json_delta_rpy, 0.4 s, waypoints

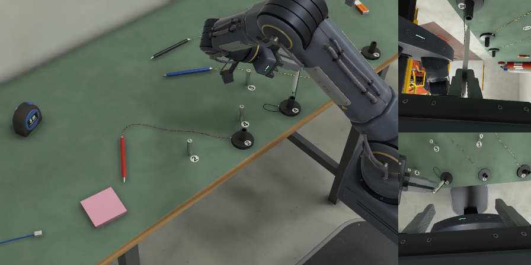R 376 29 274, 0 0 -100, 0 -100 0, 110. L 390 120 155, -41 -77 -49, 88 -47 0, 9. Camera -206 965 1028, 49 -45 -74, -66 -75 2

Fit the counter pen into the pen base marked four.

{"right": {"position": {"x": -0.1, "y": 0.5, "z": 0.1}, "rotation": {"roll": 0.0, "pitch": -0.1, "yaw": 0.0}}, "left": {"position": {"x": 0.0, "y": 0.1, "z": -20.0}, "rotation": {"roll": 0.8, "pitch": -0.2, "yaw": 0.0}, "grip": 0.00}}
